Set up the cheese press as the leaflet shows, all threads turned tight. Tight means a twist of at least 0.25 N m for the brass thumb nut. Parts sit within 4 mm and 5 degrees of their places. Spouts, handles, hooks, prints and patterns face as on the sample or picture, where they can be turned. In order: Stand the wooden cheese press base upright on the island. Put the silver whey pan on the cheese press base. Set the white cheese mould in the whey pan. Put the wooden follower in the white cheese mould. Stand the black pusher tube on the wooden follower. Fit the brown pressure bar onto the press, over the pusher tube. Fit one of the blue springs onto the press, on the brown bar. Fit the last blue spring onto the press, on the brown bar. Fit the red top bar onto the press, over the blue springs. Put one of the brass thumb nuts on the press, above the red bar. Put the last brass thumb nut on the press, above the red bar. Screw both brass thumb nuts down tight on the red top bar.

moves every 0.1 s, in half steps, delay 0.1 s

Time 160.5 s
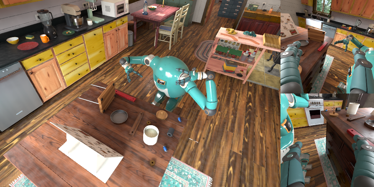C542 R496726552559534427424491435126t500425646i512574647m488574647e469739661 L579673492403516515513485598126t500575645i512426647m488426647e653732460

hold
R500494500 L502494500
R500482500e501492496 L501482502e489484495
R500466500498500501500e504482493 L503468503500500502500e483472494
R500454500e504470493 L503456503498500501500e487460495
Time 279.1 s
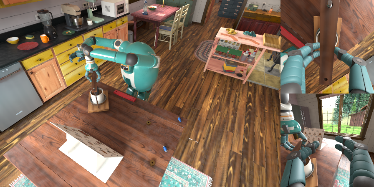C542 R375664521497499400400498503040t500471646i512528647m488528647e375679653 L417687486503599489402501478031t500524645i512476646m488476645e489638487

L500536500
L500536500
L500536500
L500534500
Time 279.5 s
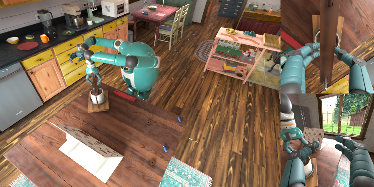C542 R375664521497499400400498503040t500471646i512528647m488528647e375679653 L417695486503599489402501478031t500524645i512476645m488476645e489641485

L500530500
L498522500
L500516500
L500508500
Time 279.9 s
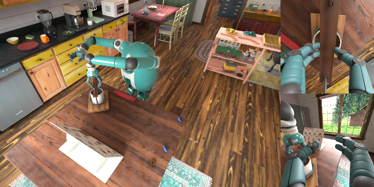C542 R375664521497499400400498503040t500471646i512528647m488528647e375679653 L417701486503599489402501478031t500524645i512476645m488476645e489644483

hold
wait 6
L500500500
L500504500
L500506500
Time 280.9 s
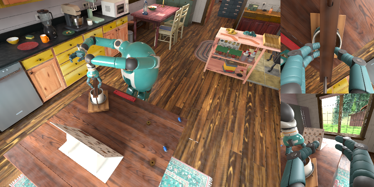C542 R375664521497499400400498503040t500471646i512528647m488528647e375679653 L417702486503599489402501478031t500524645i512476645m488476645e489644483

hold
hold
L500502500t500483494i500514496m500514496
Lt500500501i500501500m500501500
Lt500501500i500499500m500499500
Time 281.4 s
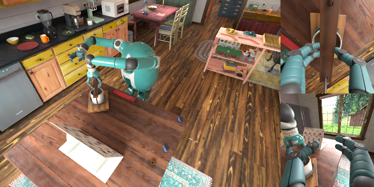C542 R375664521497499400400498503040t500471646i512528647m488528647e375679653 L417702486503599489402500478031t500524645i512476646m488476645e489644483

Lt500502500i500498500m500498500
Lt500503499i500497500m500497500
L500502500t500508499i500493500m500493500
Lt500508500i500493501m500493501
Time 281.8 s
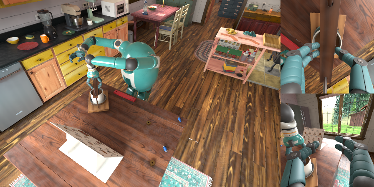C542 R375664521497499400400498503040t500471646i512528647m488528647e375679653 L417703486503599489402501478038t500528645i512473646m488473646e489644483

Lt500505500m500495500
Lm500498500
Lm500499500
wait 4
L500492500
L500476502
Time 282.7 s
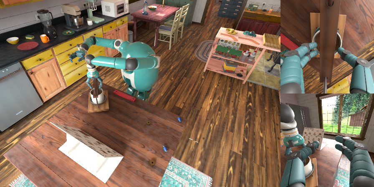C542 R375664521497499400400498503040t500471646i512528647m488528647e375679653 L417703486503599489402501478050t500534645i512467647m488467646e489644483

L502454500500498500500
L507430497498492501500
L524422485497476503500
L546430470495456503500
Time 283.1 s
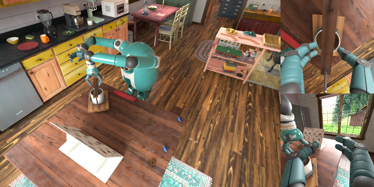C542 R375664521497499400400498503040t500471646i512528647m488528647e375679653 L417693486503599489403500475050t500534645i512467647m488467646e490640485

L564452455493442503500
L577474444493438504500
L582490439492440506500e581480472
L584500437492442506500
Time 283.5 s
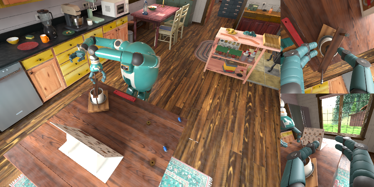C542 R375664521497499400400498503040t500471646i512528647m488528647e375679653 L430682477505599485420495440050t500534645i512467647m488467646e502633481

L584506439492444506500
L584514439492444506500
L584516437492444506500
L584516439492444508500
